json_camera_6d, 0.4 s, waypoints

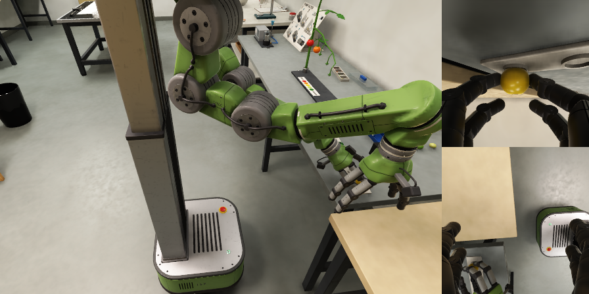R 344 127 602, 0 77 64, -100 4 -4, 126, tips 18 -74 147, 18 74 147, -18 74 147, -18 -74 147. L 487 109 865, 74 66 9, 43 -57 70, 28, tips 19 21 146, 18 -23 146, -18 -21 147, -18 26 147. Base. Camera 1456, -1 -77 -63
{"right": {"position": [0.344, 0.127, 0.602], "rotation": [0.062, 0.634, -0.771, -0.998, 0.043, -0.045], "gripper": 0.126, "thumb": [0.018, -0.074, 0.147], "index": [0.018, 0.074, 0.147], "middle": [-0.018, 0.074, 0.147], "ring": [-0.018, -0.074, 0.147]}, "left": {"position": [0.487, 0.109, 0.865], "rotation": [-0.516, 0.480, 0.709, 0.426, -0.575, 0.699], "gripper": 0.028, "thumb": [0.019, 0.021, 0.146], "index": [0.018, -0.023, 0.146], "middle": [-0.018, -0.021, 0.147], "ring": [-0.018, 0.026, 0.147]}, "base": [0.000, 0.000, 0.000]}

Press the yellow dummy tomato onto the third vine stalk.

{"right": {"position": [0.344, 0.127, 0.602], "rotation": [0.062, 0.633, -0.772, -0.998, 0.044, -0.045], "gripper": 0.126, "thumb": [0.018, -0.074, 0.147], "index": [0.018, 0.074, 0.147], "middle": [-0.018, 0.074, 0.147], "ring": [-0.018, -0.074, 0.147]}, "left": {"position": [0.486, 0.068, 0.845], "rotation": [-0.516, 0.480, 0.709, 0.426, -0.575, 0.699], "gripper": 0.013, "thumb": [0.019, -0.010, 0.131], "index": [0.018, 0.022, 0.121], "middle": [-0.018, -0.021, 0.147], "ring": [-0.018, 0.027, 0.147]}, "base": [0.000, 0.000, 0.000]}
